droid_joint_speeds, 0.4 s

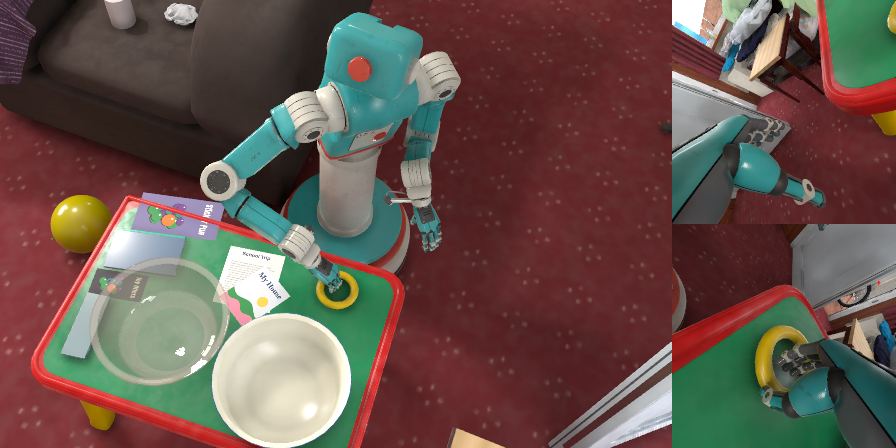R joints 11 64 -27 117 58 -45 -17, 297 -190 442, -7 -10 -99, 64 76 -12, 24, tips 11 16 82, 14 49 82, 3 51 82, -8 53 80, -18 54 72. L joints 8 6 -34 134 -21 -90 28, 305 45 496, 0 0 -100, -100 0 0, 63, tips 10 8 81, 14 -69 82, 3 -70 83, -8 -70 80, -19 -69 68. Torso joints 23. Camera 939 -472 1838, -47 22 -85, 39 92 2

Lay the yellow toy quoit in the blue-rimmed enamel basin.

[0.02, -0.08, -0.05, -0.11, -0.02, 0.03, -0.07, 0.49, -0.001, -0.015, 0.001, 0.000, 0.009, 0.000, 0.000, 0.000, 0.000, 0.000, 0.000, 0.000, 0.000, 0.000, 0.000, 0.00, 0.00, 0.00, 0.00, 0.00, 0.00, 0.00, 0.00, 0.000, 0.000, 0.000, 0.000, 0.000, 0.000, 0.000, 0.000, 0.000, 0.000, 0.000, 0.000, 0.000, 0.000, 0.000, 0.000]
